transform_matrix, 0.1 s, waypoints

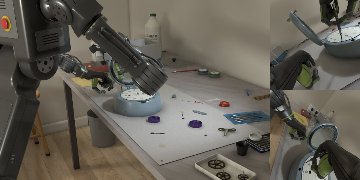R 403 -90 125, 10 4 -99, 86 50 11, 0, tips 17 35 107, 19 53 108, 7 45 63, -10 43 56, -22 41 51. L 449 45 26, 16 -34 -93, -83 47 -31, 3, tips 17 -34 107, 18 -60 107, 6 -43 74, -10 -40 66, -21 -39 59. Base. Camera -638 -989 554, 74 59 -33, 61 -79 -4
right matrix: -0.505 0.857 0.100 0.403 0.863 0.503 0.044 -0.090 -0.013 0.109 -0.994 0.125; gripper: 0.000; thumb: 0.017 0.035 0.107; index: 0.019 0.053 0.108; middle: 0.007 0.045 0.063; ring: -0.010 0.043 0.056; little: -0.022 0.041 0.051
left matrix: -0.541 -0.827 0.156 0.449 -0.815 0.469 -0.339 0.045 0.207 -0.311 -0.928 0.026; gripper: 0.003; thumb: 0.017 -0.034 0.107; index: 0.018 -0.060 0.107; middle: 0.006 -0.043 0.074; ring: -0.010 -0.040 0.066; little: -0.021 -0.039 0.059
base: 0.000 0.000 0.000

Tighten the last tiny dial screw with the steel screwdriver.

right matrix: 0.121 0.987 0.103 0.404 0.992 -0.118 -0.033 -0.091 -0.020 0.107 -0.994 0.123; thumb: 0.020 0.048 0.100; index: 0.022 0.041 0.099; ring: -0.011 0.043 0.056; little: -0.021 0.041 0.052
left matrix: -0.529 -0.833 0.159 0.449 -0.824 0.460 -0.330 0.045 0.202 -0.306 -0.930 0.026; ring: -0.010 -0.040 0.065
